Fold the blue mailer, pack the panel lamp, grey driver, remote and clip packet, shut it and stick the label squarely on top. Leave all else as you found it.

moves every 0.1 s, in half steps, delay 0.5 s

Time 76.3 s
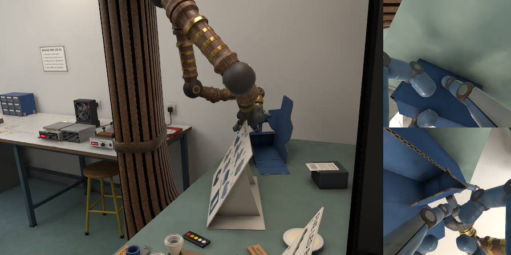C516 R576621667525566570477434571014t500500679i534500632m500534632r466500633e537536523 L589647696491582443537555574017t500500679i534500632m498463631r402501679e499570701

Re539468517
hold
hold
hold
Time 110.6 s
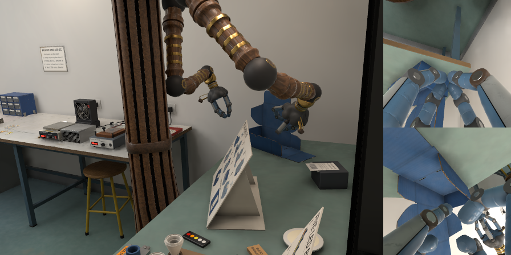C516 R609616641479572566434440545015t500500679i534500632m500535632r466500633e554534524 L548619737538591482450536579010t500515679i515500678m500485679r486500678e477559656

R486498457500508500500 B505502520
R485500452498508500500e468490467 B505503521
R486498452500508500500e468488467 B506503522
R484498453500508500500 B506503522
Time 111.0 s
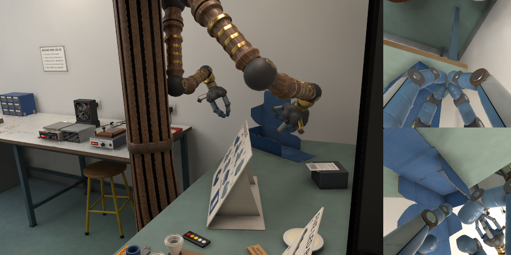C516 R609616641480572566434440546015t500500679i534500632m500535632r466500633e555534523 L546619740538591483448536577010t500515679i515500678m500485679r486500678e478559657

R487498453500508500500 B506502522
R485498455500508500500 B505502521
R485498456499508502500 B505502520
R487500461499506502500 B505502518
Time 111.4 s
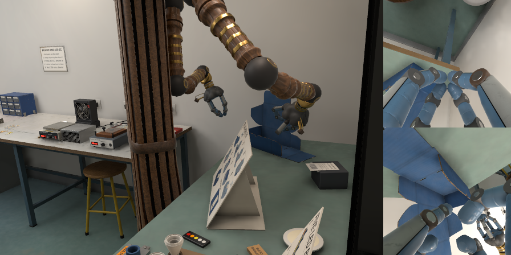C516 R609616641480572566434440546015t500500679i534500632m500535632r466500633e555533522 L542619746539591486443536574010t500515679i515500678m500485679r486500678e479559659

R489498467500506500500 B504502516
R492498474 B503502513
R492498480500502500500 B503501510
R494498487500502500500 B502501506
